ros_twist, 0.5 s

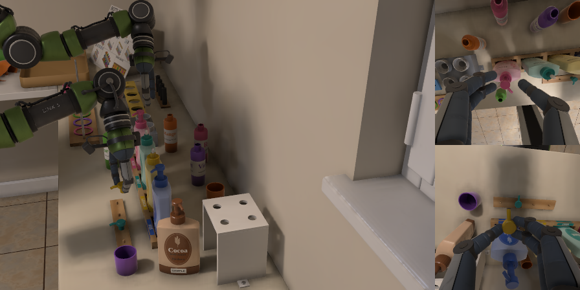R 501 -192 167, 0 6 -100, -16 99 6, 12, tips 0 -14 144, 12 17 147, -12 12 145. L 619 165 242, 4 -1 -100, -21 -98 0, 35, tips 0 27 145, 12 -26 146, -12 -26 147. Base. Camera 431 -1274 812, 24 86 -45, 96 -27 0

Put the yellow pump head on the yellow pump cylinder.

right_twist: {linear: {x: 0.108, y: 0.157, z: 0.106}, angular: {x: 0.02, y: 0.01, z: 0.35}}
right_gripper: {position: 0.000}
right_thumb: {thumb_x: 0.000, thumb_y: 0.002, thumb_z: -0.002}
right_index: {index_x: 0.000, index_y: -0.004, index_z: -0.002}
right_middle: {middle_x: 0.000, middle_y: 0.001, middle_z: 0.001}
left_twist: {linear: {x: 0.000, y: 0.000, z: 0.000}, angular: {x: 0.00, y: 0.00, z: 0.00}}
left_gripper: {position: 0.035}
left_thumb: {thumb_x: 0.000, thumb_y: 0.000, thumb_z: 0.000}
left_index: {index_x: 0.000, index_y: 0.000, index_z: 0.000}
left_middle: {middle_x: 0.000, middle_y: 0.000, middle_z: 0.000}
cmd_vel: {linear: {x: 0.000, y: 0.000}, angular: {z: 0.000}}
